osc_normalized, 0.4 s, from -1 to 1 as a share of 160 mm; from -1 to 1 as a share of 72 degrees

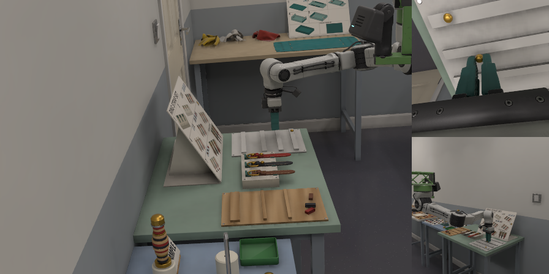R 817 -229 48, 0 0 -100, -22 98 0, 11. Base. Camera 490 1775 805, 27 -89 -36, -96 -26 -9

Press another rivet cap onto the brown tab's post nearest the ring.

[0.022, 0.553, 0.103, 0.000, 0.000, 0.000, 0.99, 0.000, 0.000, 0.000]
